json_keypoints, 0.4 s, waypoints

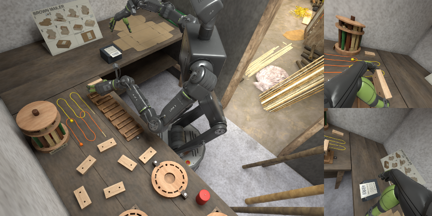R 469 -327 268, 0 0 -100, 100 0 0, 96, tips 15 -12 123, 21 106 124, 4 106 125, -13 107 122, -28 104 102. L 593 8 106, 55 -64 -53, -76 -65 0, 85, tips 15 4 124, 24 -96 125, 6 -96 125, -10 -43 56, -22 -42 51. Base. Camera 307 892 1001, -9 -63 -77, -100 3 9
{"right": {"points": [468.9, -326.9, 387.8, 410.7, -326.7, 267.9, 526.7, -326.7, 267.7], "thumb": [15.0, -12.0, 123.1], "index": [21.1, 105.6, 124.2], "middle": [4.0, 106.3, 125.3], "ring": [-12.5, 106.7, 121.6], "little": [-28.1, 104.4, 102.2]}, "left": {"points": [526.9, 84.9, 169.7, 553.8, -26.0, 105.5, 633.0, 42.5, 105.8], "thumb": [15.4, 3.9, 124.2], "index": [24.0, -95.7, 125.1], "middle": [5.6, -95.9, 125.4], "ring": [-9.9, -43.1, 55.7], "little": [-21.7, -41.5, 50.8]}, "base": [0.0, 0.0, 0.000]}

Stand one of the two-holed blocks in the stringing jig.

{"right": {"points": [468.7, -326.6, 387.6, 410.4, -326.4, 267.8, 526.4, -326.4, 267.5]}, "left": {"points": [528.7, 82.7, 133.6, 561.6, -23.1, 69.3, 629.2, 35.9, 69.3], "thumb": [15.2, -19.2, 125.2], "index": [23.0, -82.2, 126.3], "middle": [6.2, -84.6, 125.2], "ring": [-10.0, -42.5, 55.9], "little": [-21.0, -40.7, 51.3]}, "base": [-0.1, 0.3, 0.000]}
